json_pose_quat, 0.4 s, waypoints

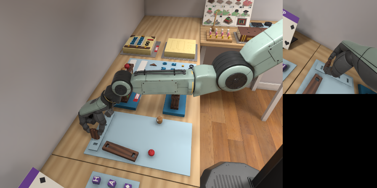R 838 47 97, 5 16 -98, 99 -16 2, 16, tips 20 30 148, 21 78 150, 8 52 86, -13 48 76. Camera 582 487 690, 9 -75 -66, -100 -9 -3
{"arm": {"position": [0.838, 0.047, 0.097], "rotation": [0.046, -0.758, -0.647, -0.073], "gripper": 0.016, "thumb": [0.020, 0.030, 0.148], "index": [0.021, 0.078, 0.150], "middle": [0.008, 0.052, 0.086], "ring": [-0.013, 0.048, 0.076]}}

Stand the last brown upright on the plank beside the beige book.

{"arm": {"position": [0.801, 0.010, 0.147], "rotation": [0.048, -0.758, -0.647, -0.073], "gripper": 0.001, "thumb": [0.021, 0.043, 0.146], "index": [0.023, 0.065, 0.147], "middle": [0.008, 0.053, 0.080], "ring": [-0.013, 0.049, 0.071]}}
